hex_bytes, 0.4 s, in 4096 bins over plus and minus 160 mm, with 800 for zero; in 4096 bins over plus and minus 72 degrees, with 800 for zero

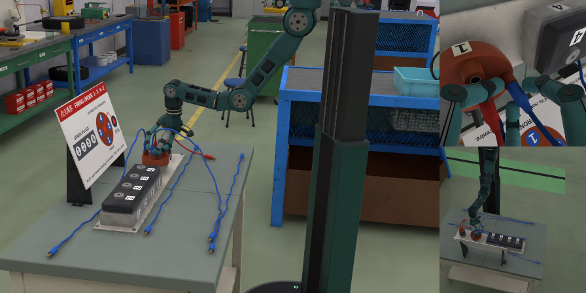R -231 698 1880, -48 80 -37, -57 -60 -56, 28, tips 0 -21 152, 19 11 152, -20 11 153. Base. Camera 1659, 1 34 94, 100 -3 0

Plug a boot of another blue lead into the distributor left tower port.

71684457483E86F75BCED8007ED80980D80A801800800800800800800
